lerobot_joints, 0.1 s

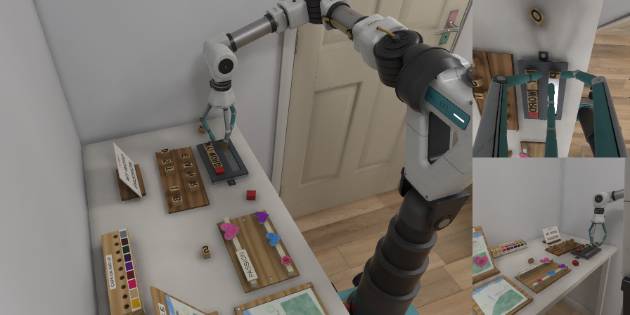R joints 65 93 -81 97 -91 71 30, 384 -531 52, 2 0 -100, -91 42 -2, 34, tips 0 -29 200, 25 15 200, -9 6 200. Torso joints 367. Base. Camera 655 490 892, -23 -72 -66, -95 30 0
{"j1.pos": 64.9, "j2.pos": 92.7, "j3.pos": -80.8, "j4.pos": 97.3, "j5.pos": -91.4, "j6.pos": 71.4, "j7.pos": 30.0, "grip.pos": 19, "thumb_x.pos": 0.0, "thumb_y.pos": -29.1, "thumb_z.pos": 199.5, "index_x.pos": 25.4, "index_y.pos": 14.9, "index_z.pos": 200.1, "middle_x.pos": -9.5, "middle_y.pos": 5.5, "middle_z.pos": 199.6, "t1.pos": 367.0, "forward.pos": 0.0, "left.pos": 0.0, "turn_left.pos": 0.0}

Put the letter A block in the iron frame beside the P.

{"j1.pos": 66.6, "j2.pos": 84.8, "j3.pos": -78.3, "j4.pos": 93.3, "j5.pos": -93.3, "j6.pos": 76.3, "j7.pos": 36.8, "grip.pos": 19, "thumb_x.pos": 0.0, "thumb_y.pos": -29.7, "thumb_z.pos": 199.6, "index_x.pos": 25.7, "index_y.pos": 15.3, "index_z.pos": 200.2, "middle_x.pos": -9.7, "middle_y.pos": 5.0, "middle_z.pos": 199.2, "t1.pos": 366.9, "forward.pos": -0.1, "left.pos": 0.0, "turn_left.pos": 0.0}
